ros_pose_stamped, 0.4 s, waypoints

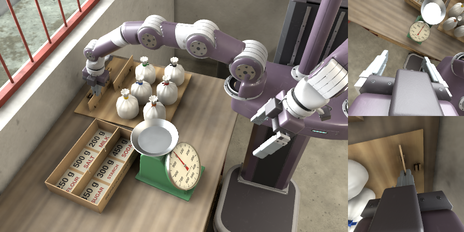R 56 -779 864, 0 -16 -99, -1 -99 16, 4. L 362 -115 1197, 10 -46 -88, -98 -22 0, 94. Base. Camera 921 -148 1862, -63 -21 -75, -31 95 -1
right_pose: {position: {x: 0.0562, y: -0.7791, z: 0.8643}, orientation: {x: 0.997, y: -0.005, z: -0.001, w: 0.079}}
right_gripper: {position: 0.0038}
left_pose: {position: {x: 0.3621, y: -0.1151, z: 1.1974}, orientation: {x: 0.758, y: -0.606, z: 0.187, w: 0.151}}
left_gripper: {position: 0.0940}
base: {forward: 0.0000, left: 0.0000, turn_left: 0.000}

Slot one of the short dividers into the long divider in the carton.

right_pose: {position: {x: 0.0556, y: -0.7741, z: 0.8628}, orientation: {x: 0.997, y: -0.004, z: -0.001, w: 0.080}}
right_gripper: {position: 0.0000}
left_pose: {position: {x: 0.3623, y: -0.1153, z: 1.1973}, orientation: {x: 0.758, y: -0.606, z: 0.187, w: 0.151}}
base: {forward: 0.0001, left: -0.0001, turn_left: 0.000}
